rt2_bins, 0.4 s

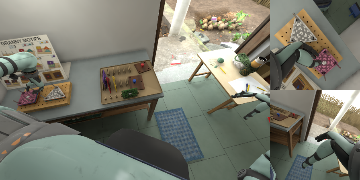R 421 -337 175, -15 40 -91, 94 34 0, 81, tips 13 -10 103, 18 89 104, 3 90 105. L 187 726 104, -60 62 -50, -22 48 85, 15, tips 13 -26 105, 18 -53 105, 4 -53 106. Base. Head 20 54. Camera 104 26 614, 48 20 -85, 34 -94 -3

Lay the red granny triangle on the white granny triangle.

0 128 128 128 128 128 128 0 128 128 128 128 128 128 128 128 128 141 92 155 141 138 65 207 128 128 128 128 128 128 128 128 128 128 128 128 128 128
